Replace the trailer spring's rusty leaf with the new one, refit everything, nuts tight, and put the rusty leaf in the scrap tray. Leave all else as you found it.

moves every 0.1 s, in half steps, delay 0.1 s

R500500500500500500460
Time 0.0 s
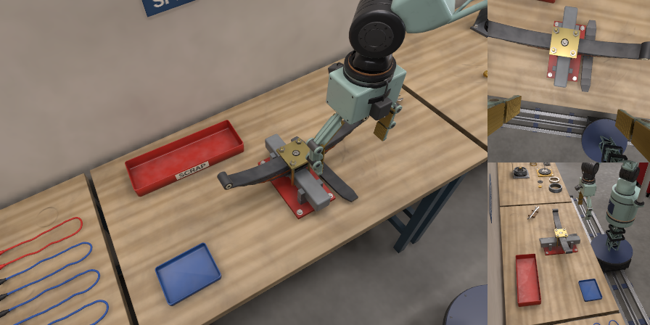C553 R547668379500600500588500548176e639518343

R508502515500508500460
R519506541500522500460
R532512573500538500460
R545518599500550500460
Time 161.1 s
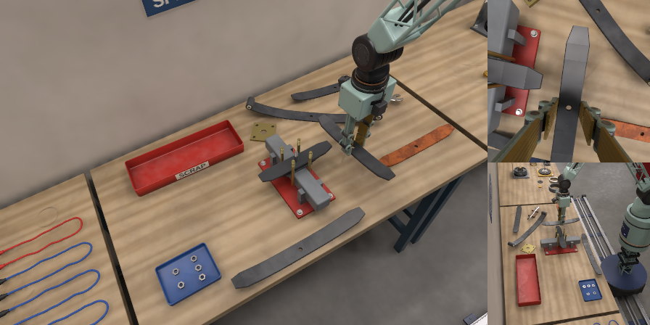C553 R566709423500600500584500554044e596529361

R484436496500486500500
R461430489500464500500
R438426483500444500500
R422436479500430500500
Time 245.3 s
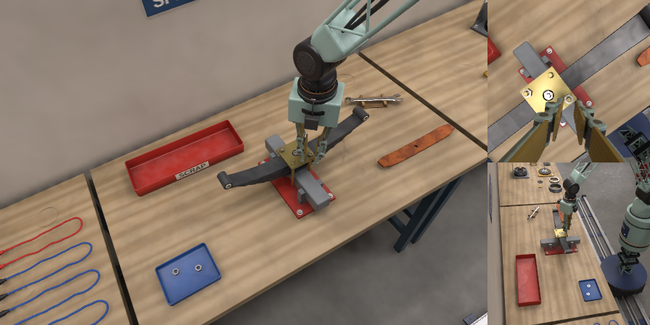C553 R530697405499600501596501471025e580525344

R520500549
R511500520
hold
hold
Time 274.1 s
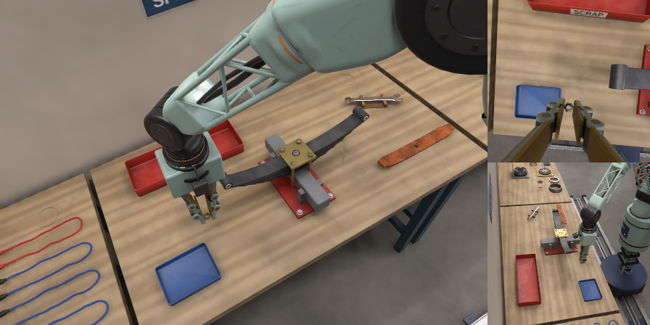C553 R462688361498600500591502542018e547532318

R592438567
R599462572501504494500
R603486577501506494500
R605506577501506496500
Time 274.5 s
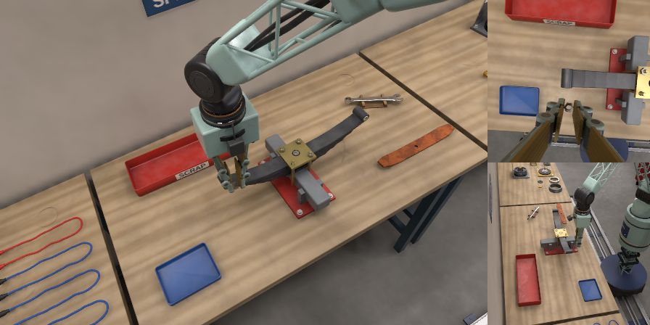C553 R482679376498600499592502538018e562524323

R607516577501504496500
R605524577503504496500
R601530574503504496500
R594532567503504496500
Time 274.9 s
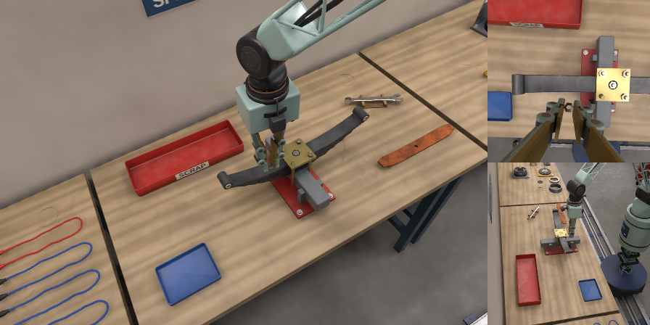C553 R505684392498600499593502536018e572523333

R579532559503504496500
R549536537
R520538517
R504526503
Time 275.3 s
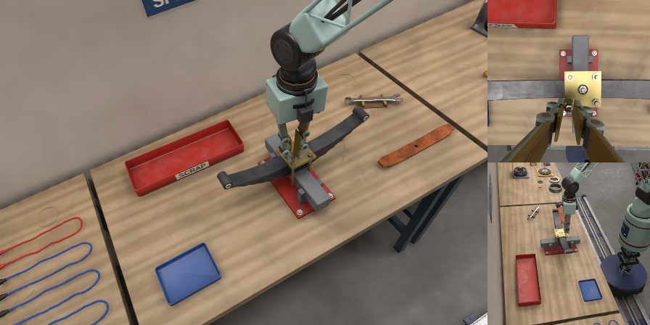C553 R517691401499600499594501534018e575525340

hold
hold
hold
R500510502
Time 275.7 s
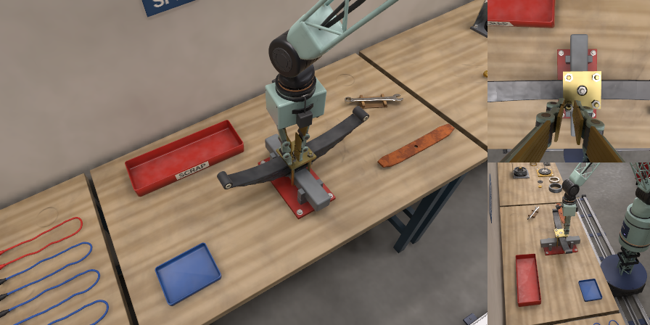C553 R517693401500600500594500534018e574525340

R502518502
R500520502
R500516500
R500510500
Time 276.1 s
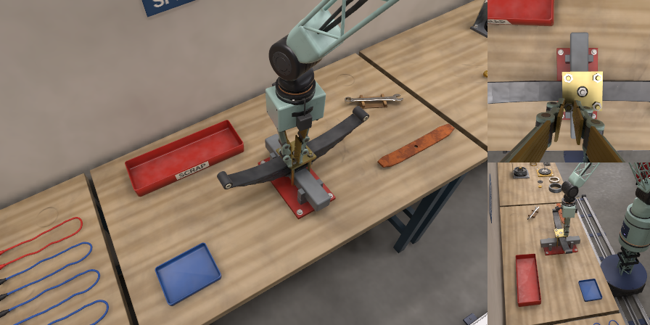C553 R517696401500600500594500534018e573527341

hold
hold
R500504500500534500500
R500504500502568500500
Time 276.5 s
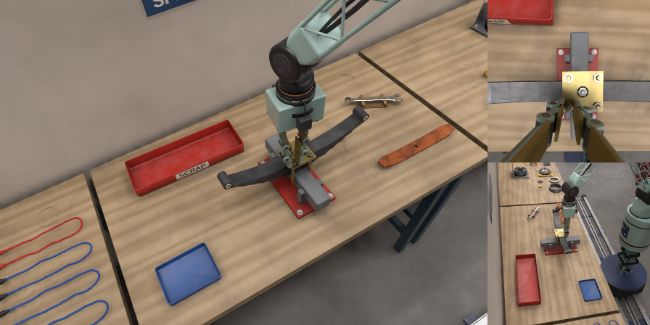C553 R517696401500600500597500525018e573527341

R500504500500582500500
R500504502498580500510
R500504502498554500505
R500504500500522500500
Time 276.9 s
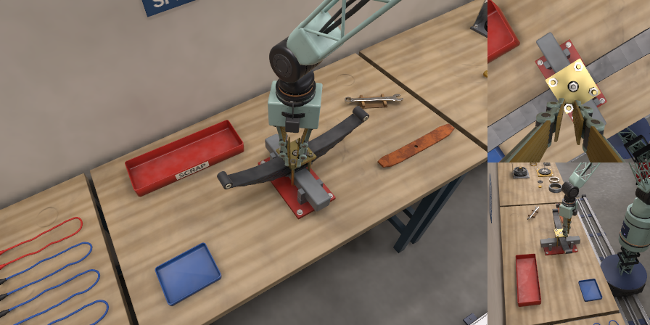C553 R517696401500600500596500472018e573527341

hold
hold
R497500492
R493504479
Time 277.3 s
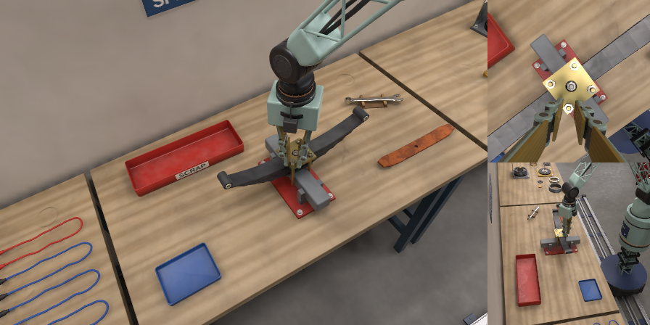C553 R517697400500600500596500471023e573527341

R497504475
R506502483
R516500514
R522498549
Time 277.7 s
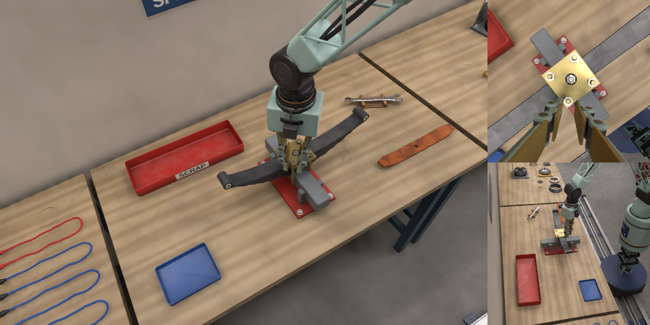C553 R517697398500600500596500471024e573526340

R511500554
R492500529
R478500485
R475500446
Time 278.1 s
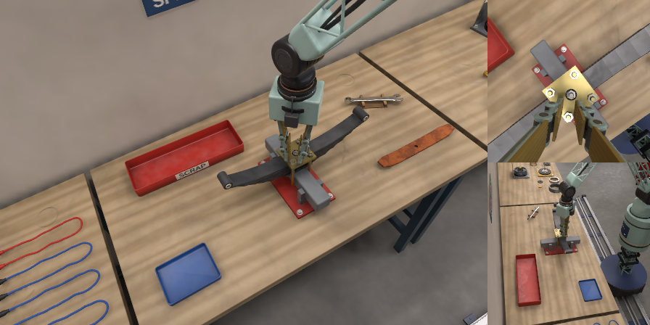C553 R517698403500600498596499471024e572528344

R489498446
R510498471
R524500517
R525500554
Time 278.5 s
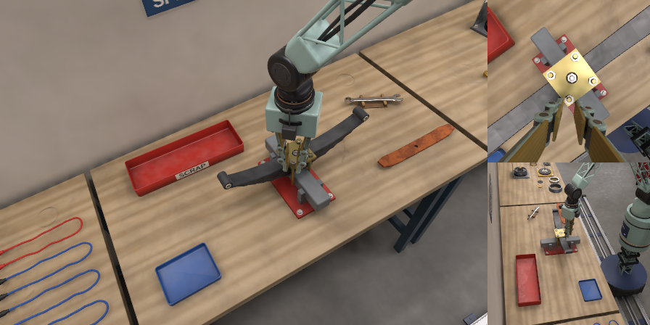C553 R517697397500600501596501471025e573526340

R511500556
R492500531
R476500483
R475502446
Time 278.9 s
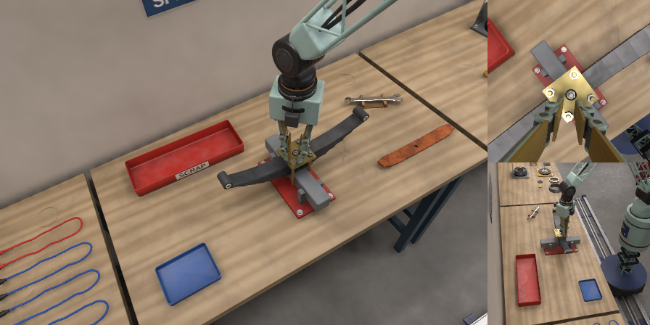C553 R517697404500600498596499471025e573528344

R487500446
R508500471
R524500517
R525498554
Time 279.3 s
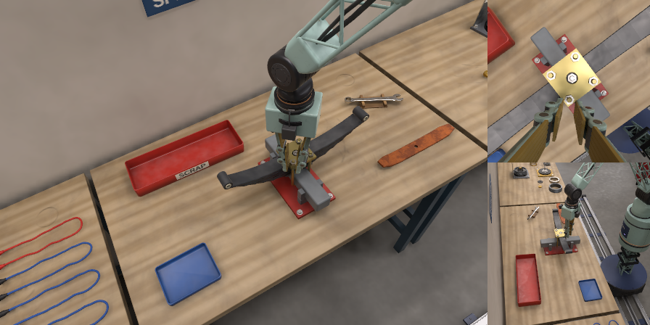C553 R517697398500600501596500471025e573526340

R511500554498500500500
R492500527
R476500483
R475502446
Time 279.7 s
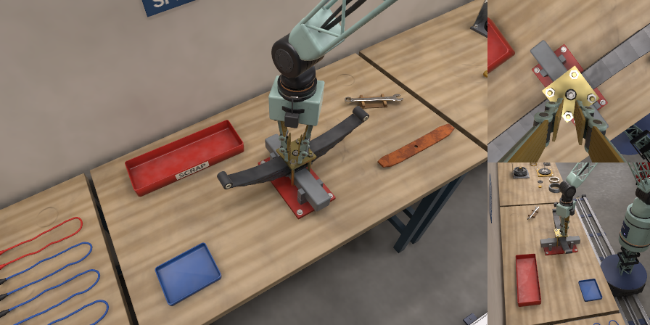C553 R517697404500600499596500471025e573528344

R489500444
R508500471
R524500519
R527500554
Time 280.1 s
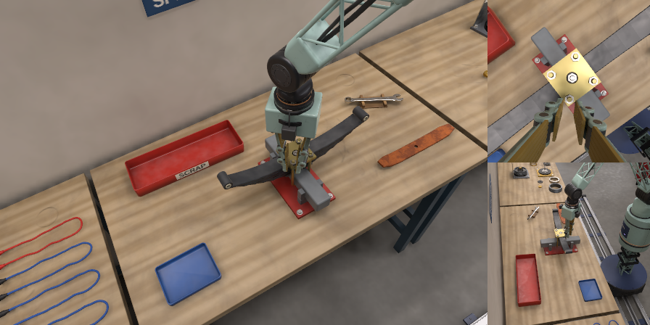C553 R517697398500600501596500471024e573526340

R511500554
R490500529
R476500483
R475502446
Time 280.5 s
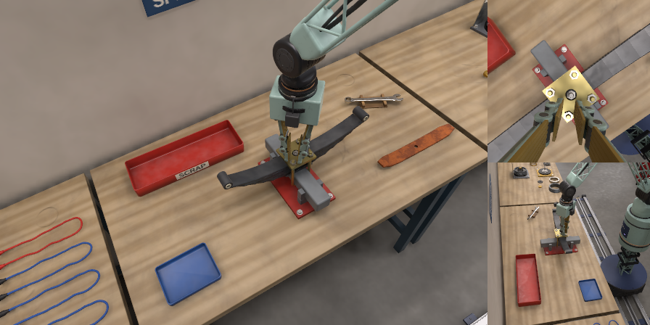C553 R517697403500600499596500471025e573528344

R487500446
R508500473
R524500517
R527498554
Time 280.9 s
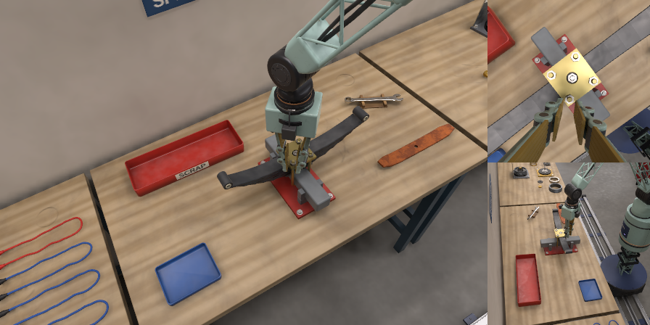C553 R517697398500600501596501471025e573526340

R511500556
R492500529
R476500483
R475500446
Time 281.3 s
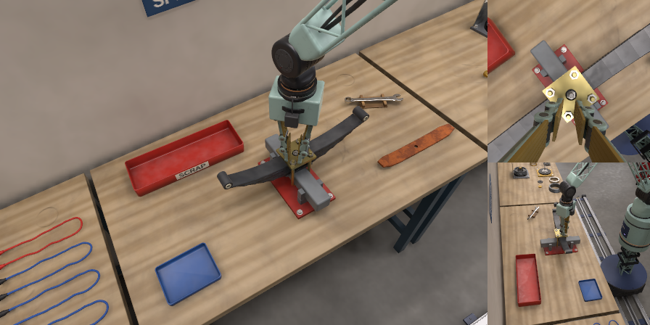C553 R517697404500600499596500471024e573528344

R479500447
R487500474
hold
hold
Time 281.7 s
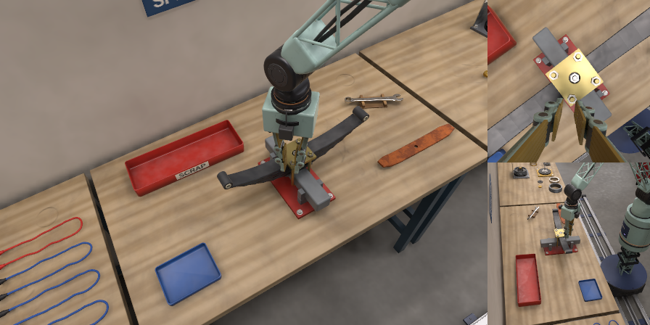C553 R514697396501600500596499471024e571527339

R505500507
R510500514
R513500520
R509500521
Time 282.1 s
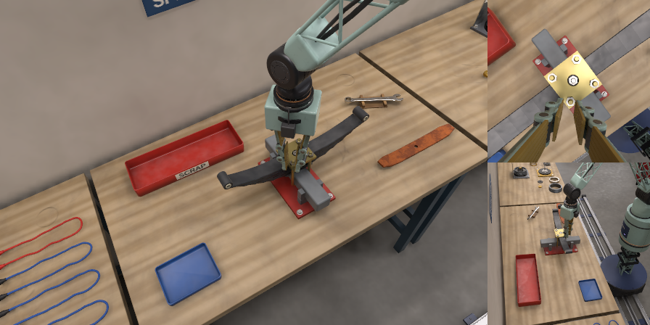C553 R516697399500600500596500471023e572527341

R504500513
R501500506
hold
hold
R500502500500530500500
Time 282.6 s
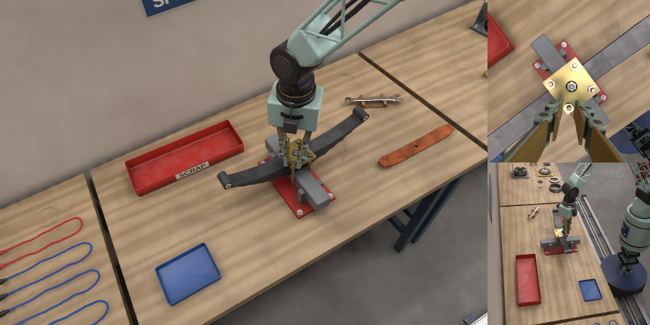C553 R517697401500600500596500471023e573527342

R500504500500556500476
R500502500500542500500
hold
hold
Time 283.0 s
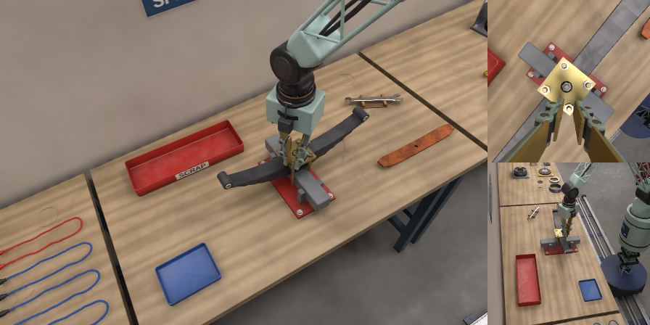C553 R517698401500600500584500446016e573527342

hold
hold
R500500500500524500500
R500500500500550500500
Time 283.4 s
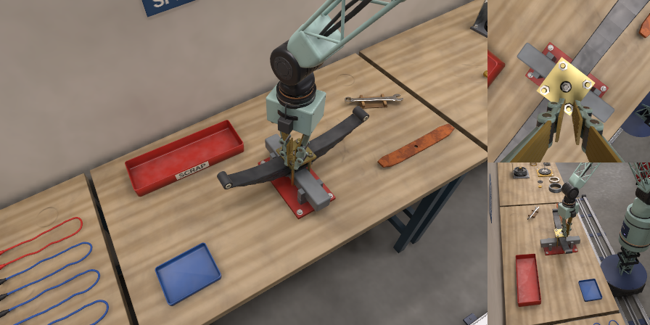C553 R517698401500600500581500441016e573527342

R498500500500560500500
R498500500500556500500
R498500500500536500500
hold
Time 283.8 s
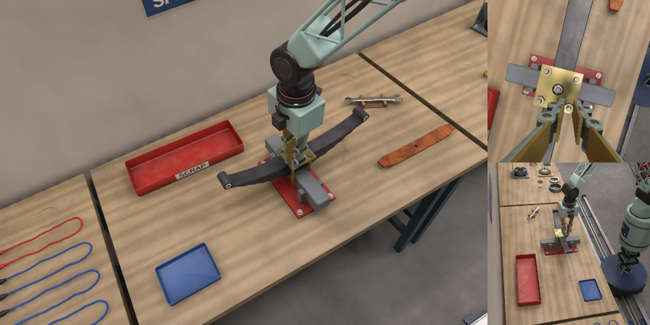C553 R517698401500600500553500415016e572527342

hold
hold
R498500500500532500500
R498500500500566500500
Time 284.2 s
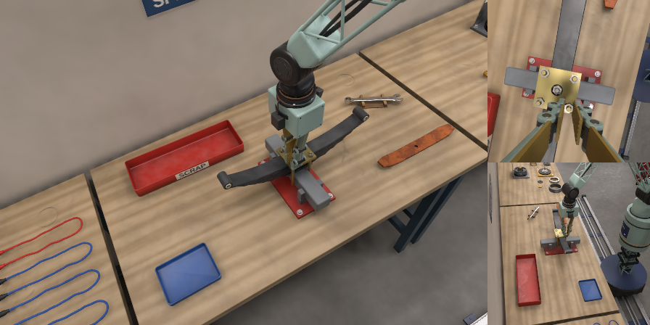C553 R517698401500600500544500410016e572527342

R498500500500556500500
R498500500500524502500
R498500500500506502500
hold
